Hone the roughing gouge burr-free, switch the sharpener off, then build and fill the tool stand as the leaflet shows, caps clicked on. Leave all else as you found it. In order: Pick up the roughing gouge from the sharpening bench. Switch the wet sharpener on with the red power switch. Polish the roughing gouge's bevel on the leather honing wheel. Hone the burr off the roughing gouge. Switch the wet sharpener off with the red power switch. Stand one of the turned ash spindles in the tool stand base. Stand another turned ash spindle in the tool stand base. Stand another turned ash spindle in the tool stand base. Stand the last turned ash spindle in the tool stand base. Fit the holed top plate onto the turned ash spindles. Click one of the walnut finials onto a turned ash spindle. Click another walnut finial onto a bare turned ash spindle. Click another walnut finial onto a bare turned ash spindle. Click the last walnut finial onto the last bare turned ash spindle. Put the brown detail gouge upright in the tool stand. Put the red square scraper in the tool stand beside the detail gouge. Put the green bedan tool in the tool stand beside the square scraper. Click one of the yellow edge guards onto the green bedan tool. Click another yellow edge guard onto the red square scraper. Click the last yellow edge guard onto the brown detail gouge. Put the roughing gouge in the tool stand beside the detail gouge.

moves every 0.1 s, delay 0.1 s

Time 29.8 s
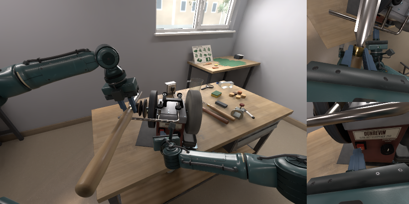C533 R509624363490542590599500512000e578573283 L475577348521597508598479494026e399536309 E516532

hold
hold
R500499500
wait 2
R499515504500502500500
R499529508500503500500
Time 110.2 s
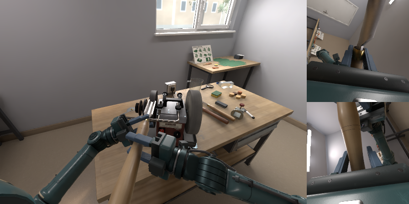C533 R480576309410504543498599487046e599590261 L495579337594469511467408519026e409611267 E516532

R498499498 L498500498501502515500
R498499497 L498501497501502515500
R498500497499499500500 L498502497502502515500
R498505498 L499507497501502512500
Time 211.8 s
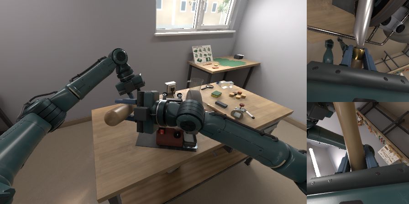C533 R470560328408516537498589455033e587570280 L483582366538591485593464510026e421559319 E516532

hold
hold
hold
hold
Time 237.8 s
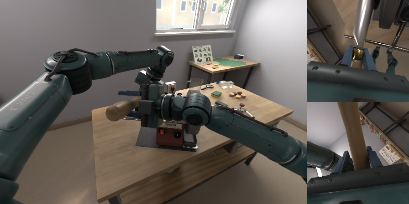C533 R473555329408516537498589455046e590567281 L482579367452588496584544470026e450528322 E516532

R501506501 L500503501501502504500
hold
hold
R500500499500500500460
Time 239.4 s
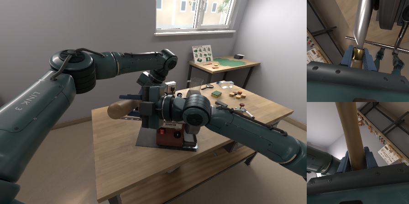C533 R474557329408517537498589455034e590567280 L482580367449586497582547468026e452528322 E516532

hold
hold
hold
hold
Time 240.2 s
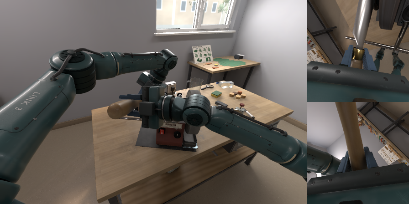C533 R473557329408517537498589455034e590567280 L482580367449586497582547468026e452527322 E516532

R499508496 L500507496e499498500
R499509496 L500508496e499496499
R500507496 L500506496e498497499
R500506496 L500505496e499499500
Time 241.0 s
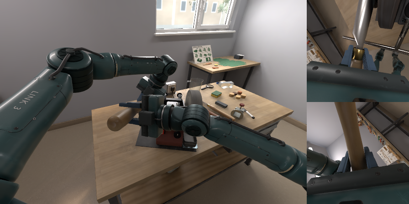C533 R473562327408516537498590456034e591571278 L482584365449586498582548469026e451527322 E516532

hold
hold
hold
hold
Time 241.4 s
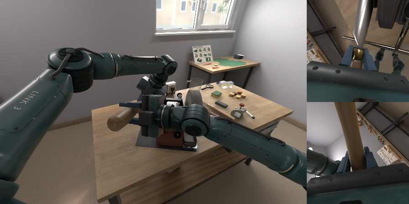C533 R473562327408516537498590456034e591571279 L482584365449586498582548469026e451527322 E516532

hold
hold
hold
hold
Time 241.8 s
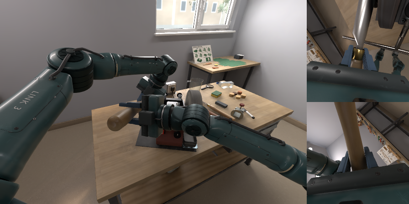C533 R473562327408516537498590456034e591571278 L482584365449586498582548469026e451527322 E516532

hold
hold
hold
hold
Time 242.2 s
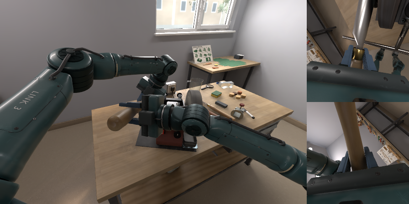C533 R473562327408516537498590456034e591571279 L482584365449586498582548469026e451527322 E516532

hold
hold
hold
hold
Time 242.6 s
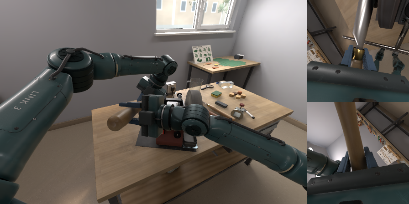C533 R473562327408516537498590456034e591571278 L482584365449586498582548469026e451527322 E516532

hold
hold
R500500499 L500503497
R501501499499501501500 L501504497499500501500
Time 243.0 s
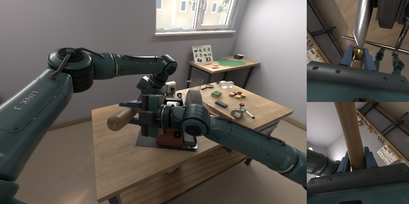C533 R473562327408516537498590456034e591571278 L482584365449586498582548469026e451527322 E516532

L501504497
R500500499
hold
L500503498499501500500
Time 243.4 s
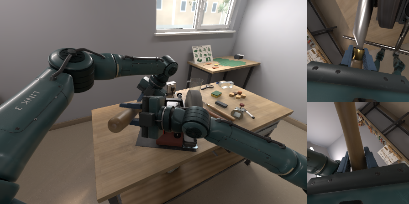C533 R473563326409515537497590456034e591573278 L482585365448585498582549469026e451527322 E516532

hold
R500499500
hold
hold
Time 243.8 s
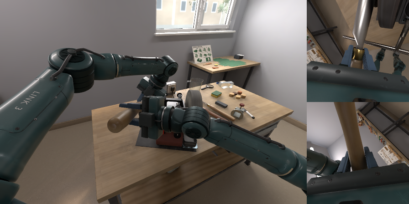C533 R473562326409515538497590456034e590573278 L482584365448585498581549469026e451527322 E516532

hold
hold
hold
hold
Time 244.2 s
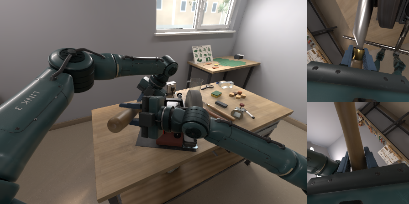C533 R473562326409515538497590456034e590573278 L482584365448585498581549469026e451527322 E516532

hold
hold
R500499500499500500500
hold
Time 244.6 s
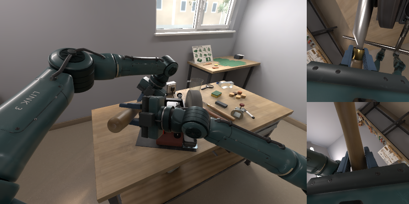C533 R473562326409515538497590456034e590573278 L482584365448585498581549469026e451527322 E516532

hold
hold
hold
hold
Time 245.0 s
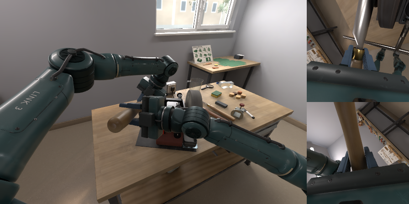C533 R473562326409515538496590456034e590573278 L482584365448585498581549468026e451527322 E516532

hold
hold
L501503498500501500500
hold
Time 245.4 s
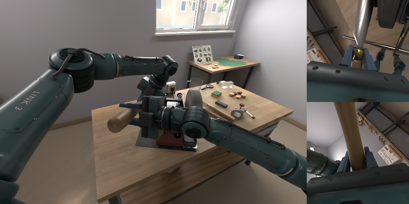C533 R473562326409515538496590456034e590573278 L482584365448585498581549468026e451527322 E516532

R500499500499500500500
hold
hold
hold
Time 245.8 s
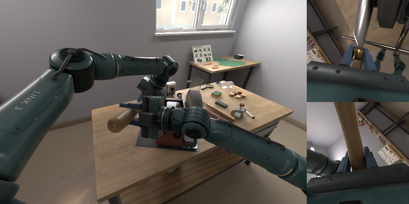C533 R473562326409515538496590456034e590573278 L482584365448585499581549468026e451527322 E516532

R500499500499500500500
hold
hold
hold
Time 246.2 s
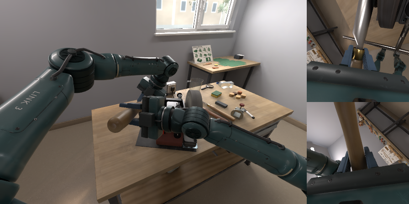C533 R473562326409514538496590456034e590573278 L482584365447585499581549468026e451527322 E516532

hold
hold
hold
hold
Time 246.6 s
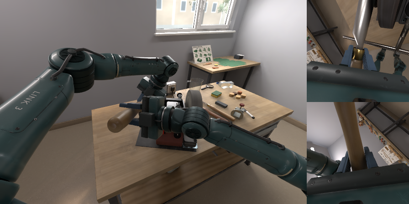C533 R473562326409514538496590456034e590573278 L482584365447585499581549468026e451527322 E516532

L500503498499500501500
hold
R500500500499500500500
hold
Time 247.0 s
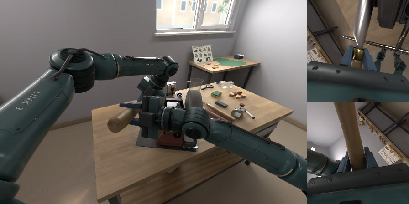C533 R473562326408514538495590456034e590574278 L482584365447585498581550468026e452527322 E516532

hold
hold
hold
hold
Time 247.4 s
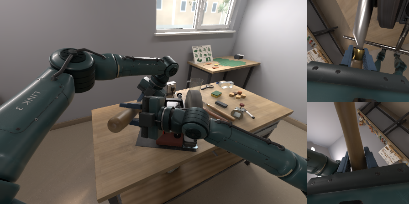C533 R473562326409514538495590456034e590574278 L482584365447585498581550468026e452527322 E516532

hold
hold
hold
hold
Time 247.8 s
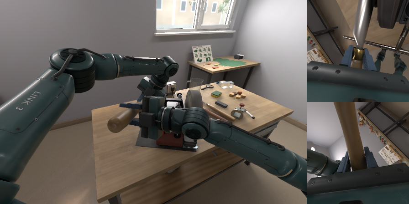C533 R473562326409514538495590456034e590574278 L482584365447585498581550468026e452527322 E516532

hold
hold
hold
hold
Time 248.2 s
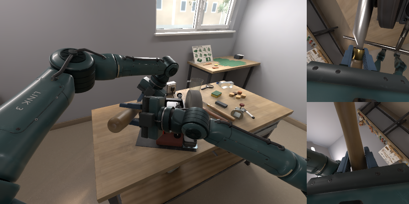C533 R473562326409514538495590456034e590574278 L482585365447585498581550468026e452527322 E516532

hold
hold
hold
hold
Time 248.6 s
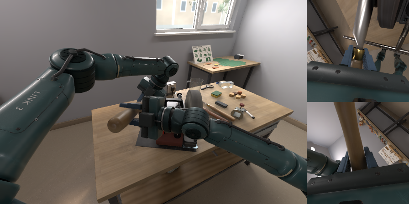C533 R473562326408514538495590456034e590574278 L482585365447585498581550468026e452527322 E516532

hold
hold
hold
L501503498500501500500
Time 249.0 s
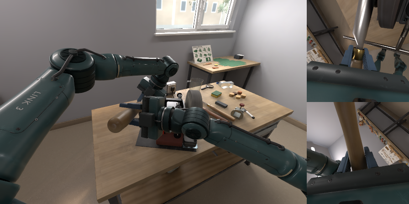C533 R473562326408514538495590456034e590574278 L482585365447585498581550468026e452527322 E516532

R500499500499500500500
R500500499 L500504497
R500500499499500501500 L500504497500501501500
hold
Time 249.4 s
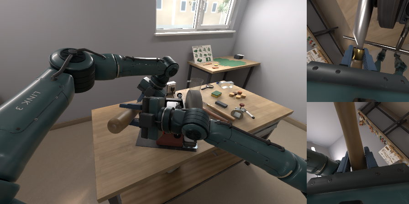C533 R473563326408513538494590456034e590575277 L482585365446584499580551468026e452527322 E516532

hold
hold
hold
hold
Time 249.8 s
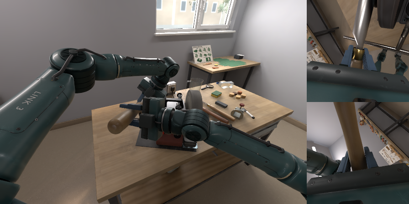C533 R473563326408513538494590456034e590575277 L482585365446584499580551468026e452527322 E516532

R500499500499501500500
hold
hold
hold
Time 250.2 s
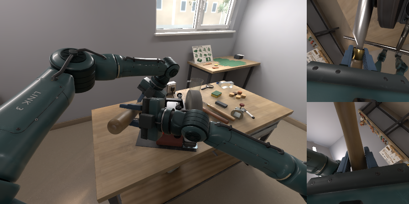C533 R473563326409512539494590457034e590576277 L482585365446584500580551468026e452527322 E516532

L500504498499501500500
hold
hold
hold
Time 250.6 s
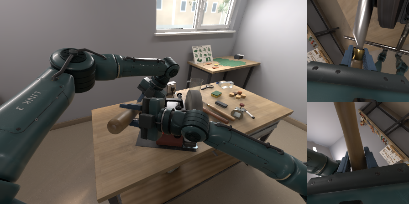C533 R473563326409512539493590457034e590576277 L482585365445584500579552468026e452527322 E516532

hold
hold
hold
R500499500499500500500
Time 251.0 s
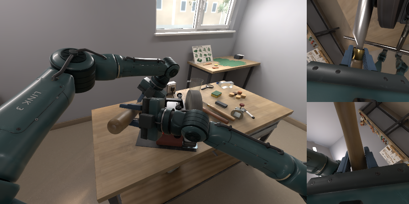C533 R473563326409512539493590457034e590576277 L482585365445584500579552468026e452527322 E516532

hold
hold
hold
hold
